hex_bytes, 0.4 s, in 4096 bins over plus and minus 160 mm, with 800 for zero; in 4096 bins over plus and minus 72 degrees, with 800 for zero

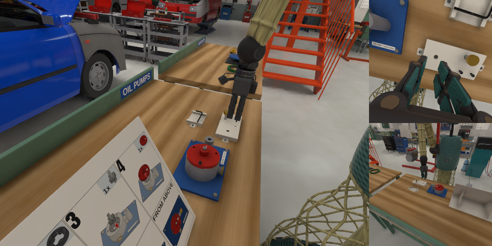R 222 364 648, -1 100 -1, 35 1 94, 26. Base. Camera 477, 4 55 84, 100 -8 0

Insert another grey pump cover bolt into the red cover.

6FAC579537FE7FC7D1C43800800800
